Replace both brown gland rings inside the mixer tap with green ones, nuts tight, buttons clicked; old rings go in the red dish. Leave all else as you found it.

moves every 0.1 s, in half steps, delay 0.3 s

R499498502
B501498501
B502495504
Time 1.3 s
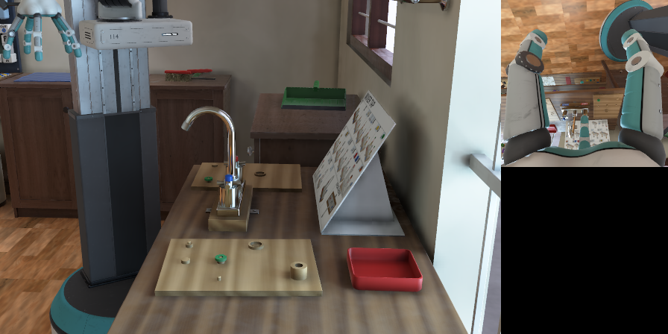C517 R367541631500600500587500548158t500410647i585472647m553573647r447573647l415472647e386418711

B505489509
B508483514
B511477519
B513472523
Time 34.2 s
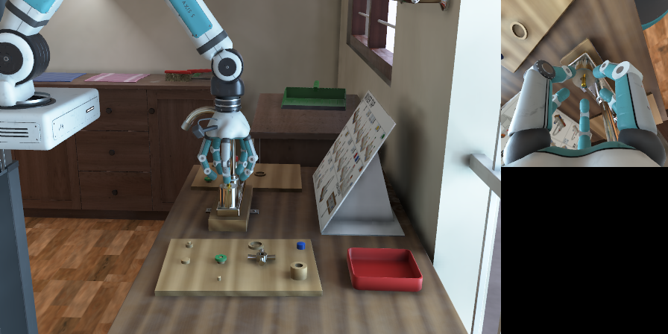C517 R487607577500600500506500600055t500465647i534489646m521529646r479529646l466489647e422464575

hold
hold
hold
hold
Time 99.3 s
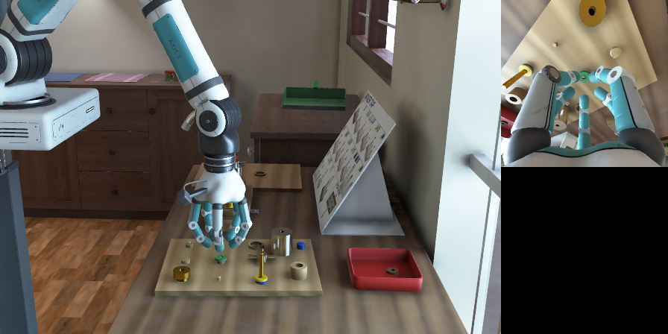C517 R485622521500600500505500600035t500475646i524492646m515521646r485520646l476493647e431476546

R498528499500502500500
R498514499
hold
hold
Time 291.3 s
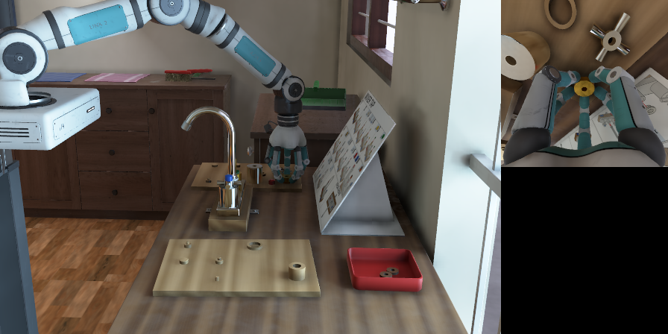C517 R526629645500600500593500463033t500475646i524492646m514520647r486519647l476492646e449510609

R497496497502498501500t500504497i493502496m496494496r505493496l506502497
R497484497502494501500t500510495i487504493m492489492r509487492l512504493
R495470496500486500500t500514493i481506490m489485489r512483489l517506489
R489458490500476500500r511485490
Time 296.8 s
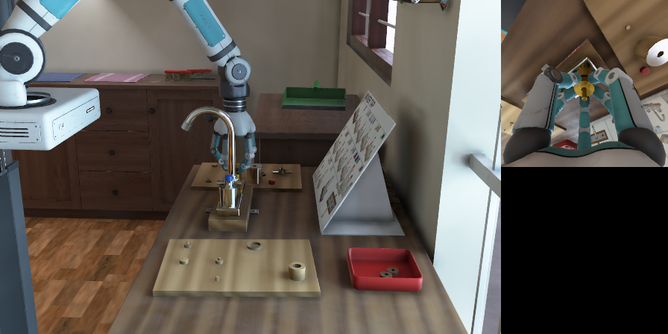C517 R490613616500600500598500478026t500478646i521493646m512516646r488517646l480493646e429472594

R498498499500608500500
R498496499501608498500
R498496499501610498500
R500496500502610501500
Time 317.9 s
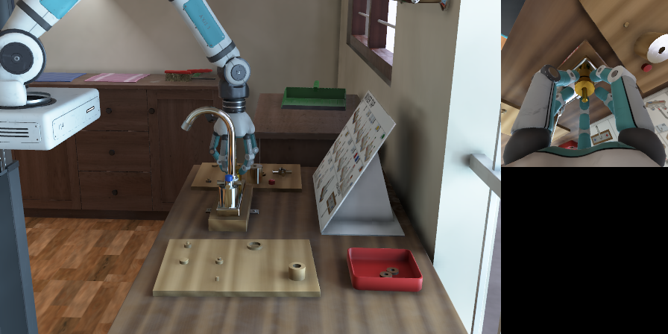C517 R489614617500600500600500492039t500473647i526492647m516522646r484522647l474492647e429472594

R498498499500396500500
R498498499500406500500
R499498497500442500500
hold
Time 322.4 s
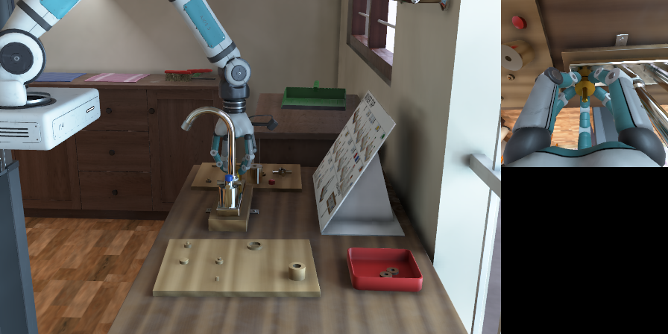C517 R489614617500600500414500450031t500477647i522493647m513520647r487519647l478493647e429472594

R496498499501396498500t500499500i501499500m501501500l498500500
R498498499501396498500m500499501
R498498499500396500500i500500501r500500501l499500501
R499498497500394500500
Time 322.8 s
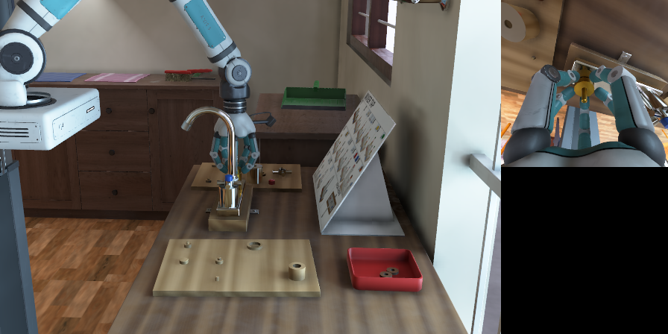C517 R489614616499600500449499414037t500473646i525492646m516522646r485521646l476492646e429472594

R499498497500394500500t500499500
R499498497500396500500
R498498499500396500500
R498498499500396500500
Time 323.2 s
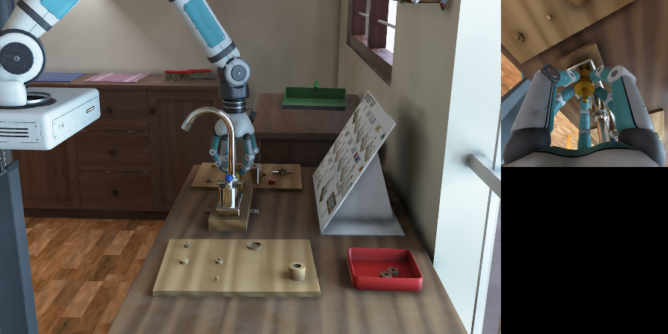C517 R489614617500600500523500403037t500474646i526492647m516522647r484522647l474492647e429472594

R496498499500396500500
R497498497500396500500
R499498497500396500500
R499498497500394500500
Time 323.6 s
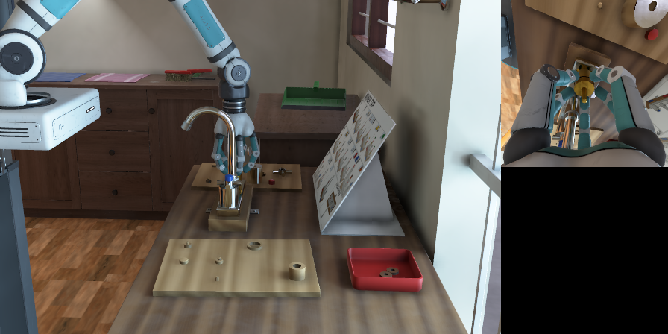C517 R490614617500600500585500447038t500473646i526492647m516522647r485522647l474492647e429472594

R498498499500394500500
R498498499500396500500
R498498499500396500500
R499498497500406500500
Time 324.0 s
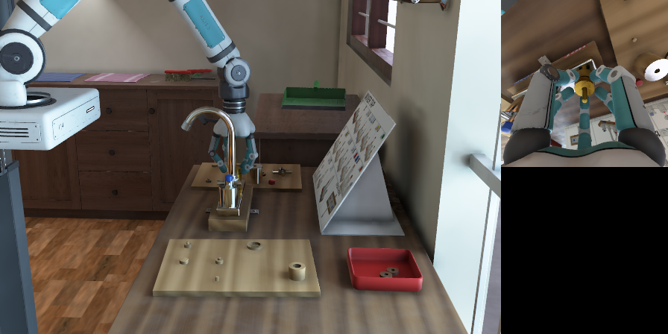C517 R489614616500600500598500521038t500473646i526492647m516522647r485522647l474492647e429472594

R499498497500442500500
hold
hold
Ri499500500r500499500l501500500
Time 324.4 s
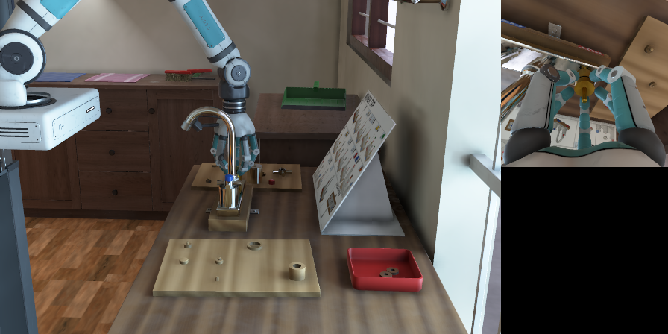C517 R490614617500600500558500582038t500473646i526492647m516522647r485522647l474492647e429472594

Rt500503500i496501500m498497500r502496500l505501500
Rt500504501i495502500m497496500r503495500l506501500
Ri495502500m497496500l506502500
Rt500505500i494502500m497496500l506502500
Rt500506499i499500499m500499499r501500499l502501499
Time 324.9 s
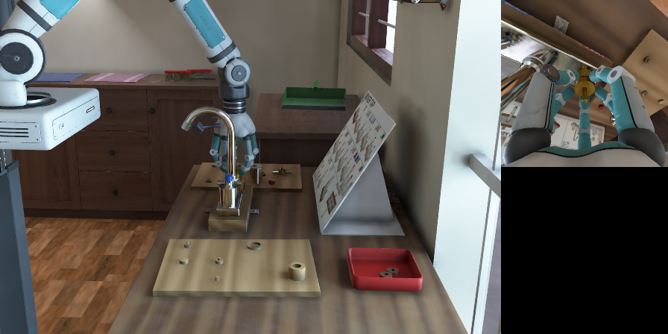C517 R490614616500600500550500587037t500473646i525492647m515521647r485521647l475492647e429472594

R496498499500508500500t500508496i489504494m494491495r507490494l511503494
R498498499500546500500t500514492i479507487m488483488r513482487l520506487
R498498499500586500500t500519488i472509482m483477482r518475481l528508481
R498496499501604498500t500518489m484478483r517477483l527508483
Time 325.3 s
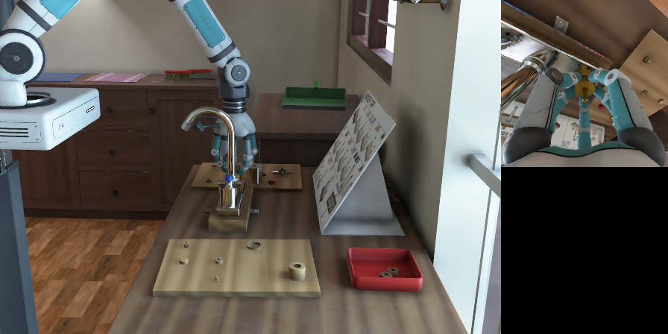C517 R489614616500600500551500586030t500477647i522493648m513519647r486519647l479493648e429472594

R498496499501608498500i474510483l526507483
R498496499500608500500t500517490i475511483m483479484
R498496499500608500500m483480484l526506483
R498496499500608500500
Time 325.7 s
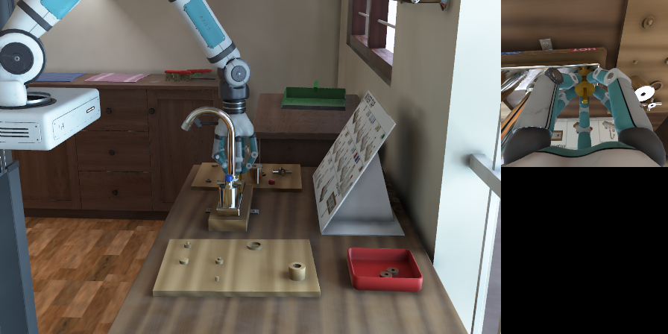C517 R489614616500600500591500541026t500479646i520492646m513517646r487517646l481495646e429472594

R498494499501610498500
R498494499501610498500i475512483l527505483
R500494500500608500500
R500494500502610501500i476515484m480481484r514476484l527502484
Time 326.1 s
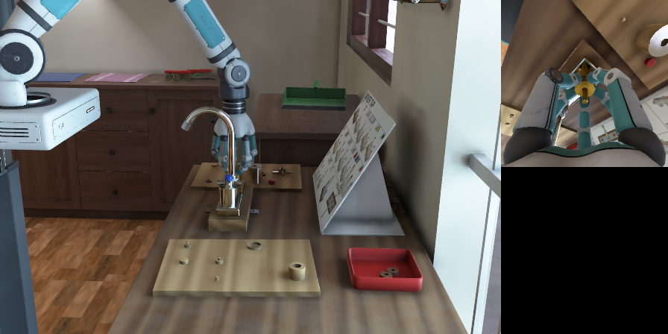C517 R489614616500600499593500464026t500479646i520492646m513516646r488517646l481495646e429472594

R501494498501610498500i477518484m478483484r511475484l528499484
R501494498501610498500i478521484m476484484r509474484l528495484
R501494498500604500500i479523483m474486484r507473484l528493484
R501494498500568500500i479525483m473488484r505472484l529489484
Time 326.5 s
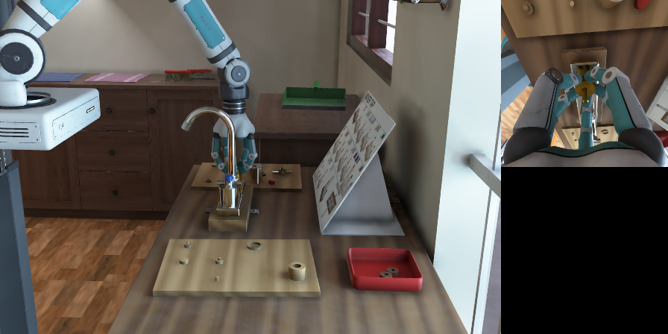C517 R489615616500600500539500408026t500480645i519487646m517513646r493519646l480500646e429472594

R501494498500528500500i479526483m471489484r502471485l530485484
Ri480522483m470492485r501470484l531482483
Rt501519490i481522484m470494485r501469484
Rt500514493i483515488m478494489r504476488l527487487
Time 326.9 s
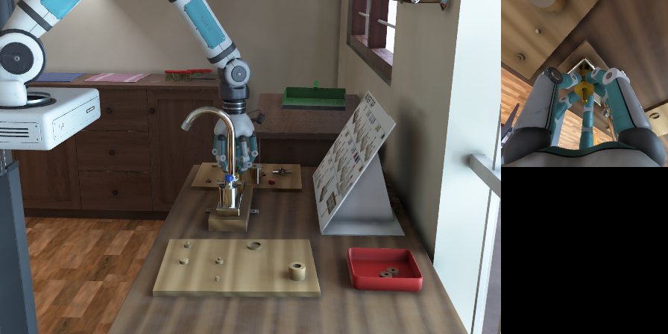C517 R489615616500600500483500401026t500478646i518490646m518510645r495520645l479503645e429472594

Rt500505498i495505497m494497497r501492497l509498497
Rt500500499i500499500m501500500r500501500l501500500
Rt500499500i501499500m501501500l500499500
Ri501500500l500498500
Rt500499500m499501500r499500500l500498500
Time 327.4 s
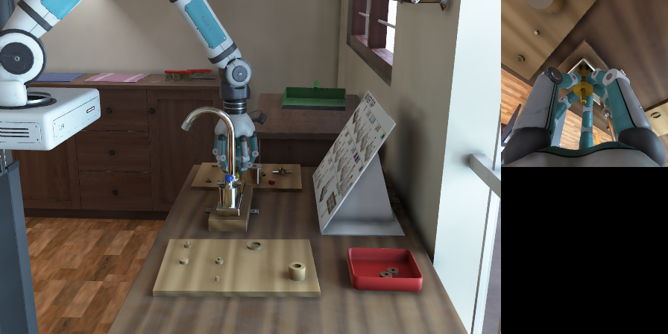C517 R490614616499600500483500402026t500478646i518492646m517510645r494520646l477503646e429472594

R496494499500498500500t500497499i502500499m500503499r498501499l498497499
R496482499500492500500t500493500i508499500m502509500r492505500l493493500
R497466497500484500500t500490500i514498499m505514500r487507499l488491499
R499458497501474498500t500490501i513498501m503517501r488506501l490489501
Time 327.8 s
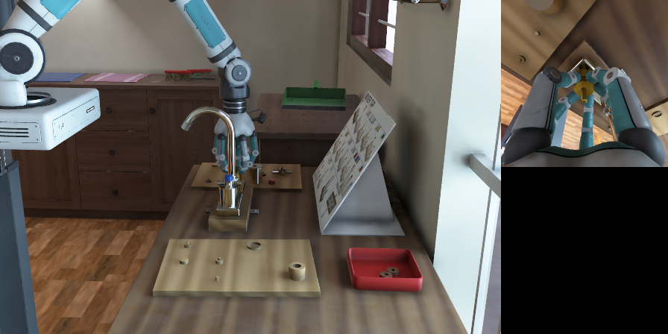C517 R490614617500600500481500402031t500476646i520490646m520511645r494522646l476504646e429472594

R499456497501466498500t500495501i508499501m501511502l495491501
R499454502500464500500t500498500i503500501m499505501
R502456507499464502500m499501501r498500500
R508468520499462502500m499500500
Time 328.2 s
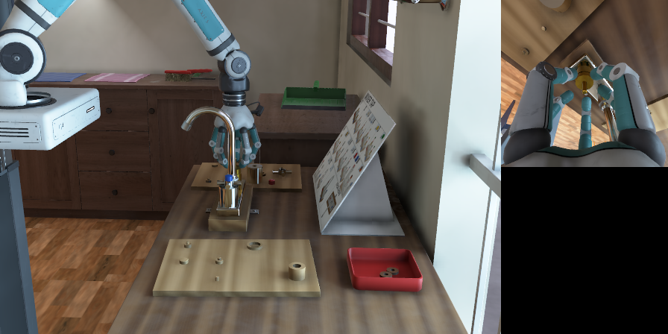C517 R490608617500600500493500400049t500467646i531489646m523523645r483528646l467495646e426469593

R512486532500462500500
R514500539500464500500m499500500
R514508539500464500500
R514512539500462500500
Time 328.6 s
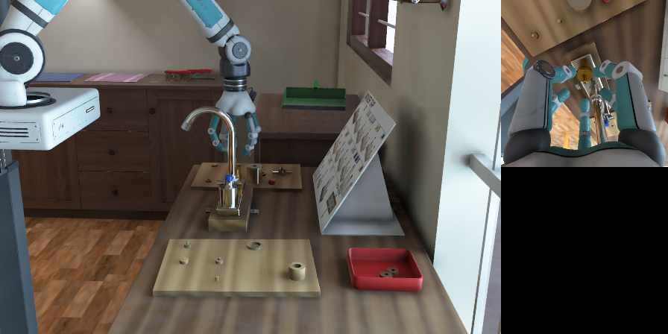C517 R490600619500600500520500402055t500465646i534489647m522528647r480529646l466490647e422466592

R515516537500462500500
R515518537503464499500
R515520537503464499500
R513520536500464500500
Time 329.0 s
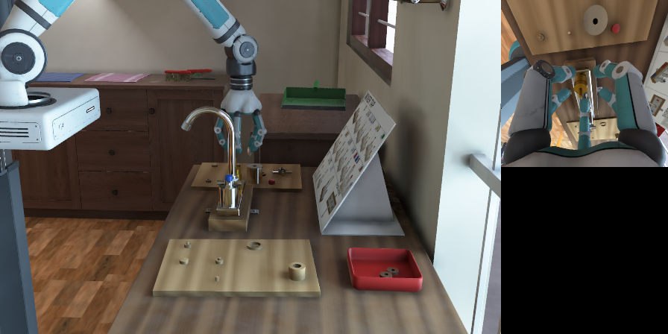C517 R494602627500600499547499412055t500465646i534489647m521529647r479529646l466490647e425470597

R513520536500464500500
R514520534501464498500
R512522532501462498500
R510520531500462500500
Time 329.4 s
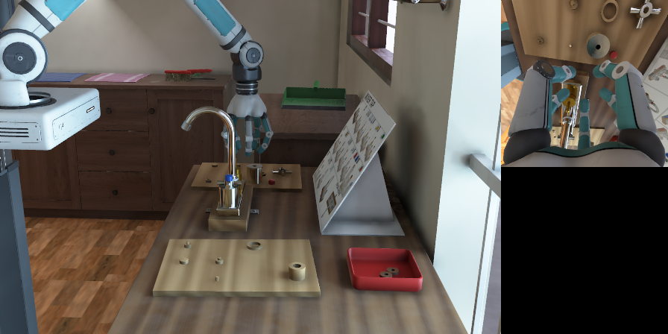C517 R498606636500600499569500428055t500465646i534489647m521528647r479529646l466490647e430476602

R511518529500464500500
R510518527502472501500
R507516522502482501500
R504508512501492498500
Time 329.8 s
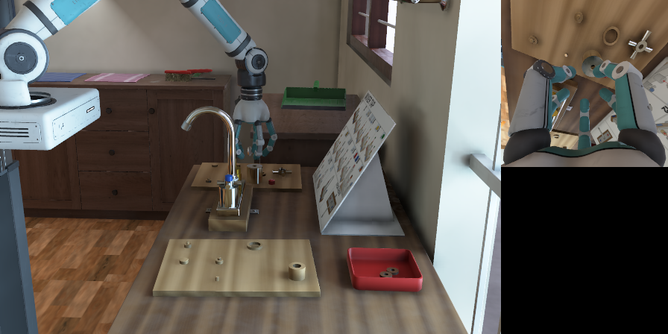C517 R501611643500600499586500449055t500465646i534489647m521528647r479529646l466490647e433482606

R501500504501498498500
hold
hold
hold
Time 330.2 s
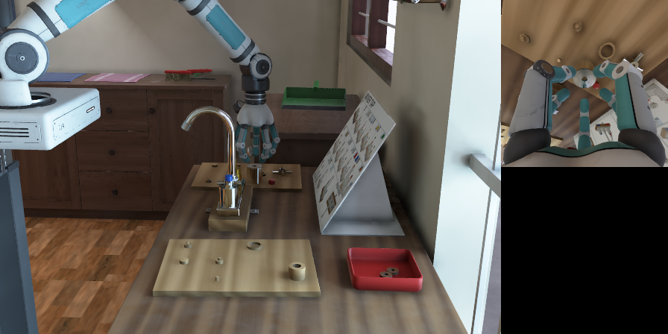C517 R503615648500600499593500463055t500465646i534489647m521528647r479529646l466490647e435486609

R497514497
R497530497
R497538497
R499534497
R499524497
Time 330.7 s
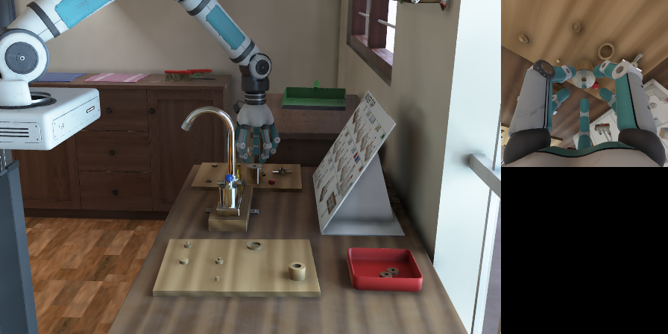C517 R503616648500600500593500463055t500465646i534489647m521528647r479529646l466490647e436487609

R498514499
R498506499
hold
hold
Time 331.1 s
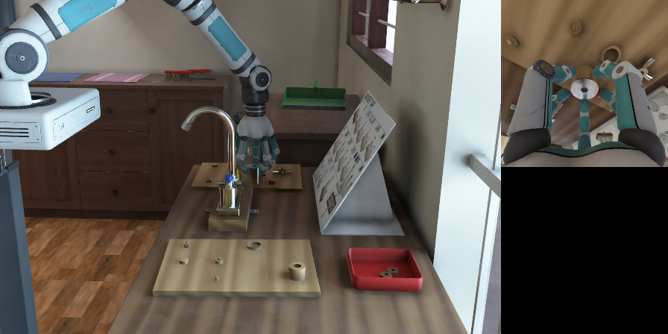C517 R503623648500600500593500463055t500465646i534489647m521528647r479529646l466490647e438491611

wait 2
Rt500503500i497501500m498497500r502498500l504501500
Rt500504500i495502500m497496500r503496500l505501500
Rt500504500m497496500l505501500
R497496497500498500500t500504500i495502500m497496500r502496500l506501500
Rt500504500i495502500m497496500r503496500l505502500
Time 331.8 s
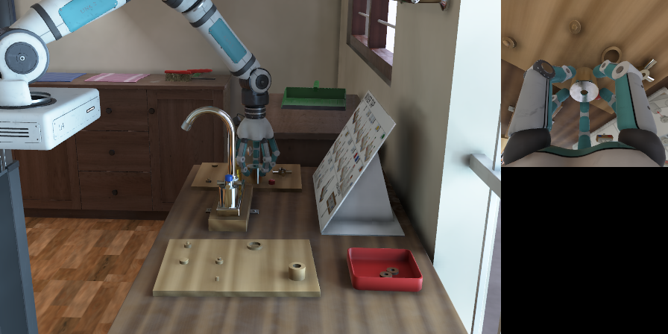C517 R503625648500600500593500463054t500465646i533489647m521528647r480528646l466490647e438492611

Rt500504500i495502500m497496500l505502500
R498498499t500499500i499500499m499500499r503496500l501500499
R498496499t500503498i494502497m496495497r503496498l506502497
R498480495t500509496i486504493m492489493r507490494l514504493
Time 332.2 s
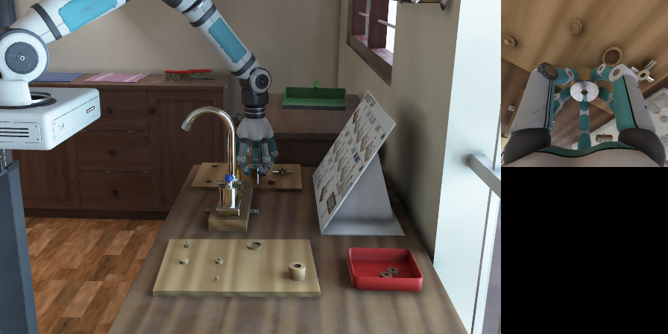C517 R503624648500600500593500464043t500470646i528491647m517524647r483524646l472491647e438491611

R494458487t500515494i479507490m488483490r511484490l521507490
R487436470t500515494i478507489m487482490r512483490l522507489
R478422452r512484490
R475418438m488483490
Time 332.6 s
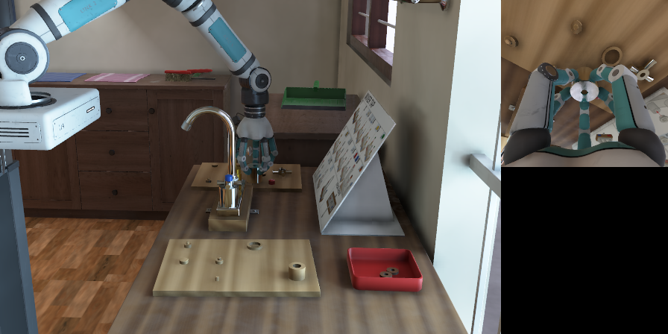C517 R503623648500600500593500464040t500471646i527491646m516523646r484522646l473491647e438490611

R472422433
R469426430
R468428426
R468434421
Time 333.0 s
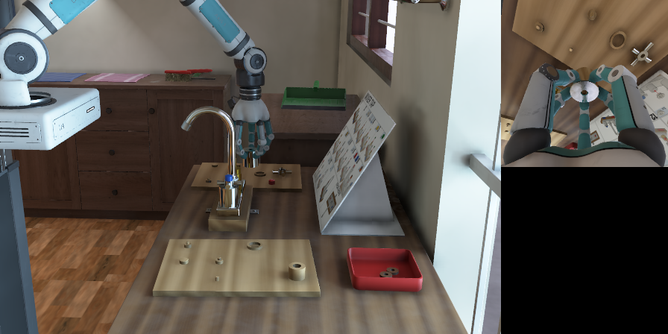C517 R499608639500600500593500464039t500472646i526492646m516522646r484522646l474492646e431478603

R469450424
R478504448500502500500
R488556475
R496566492
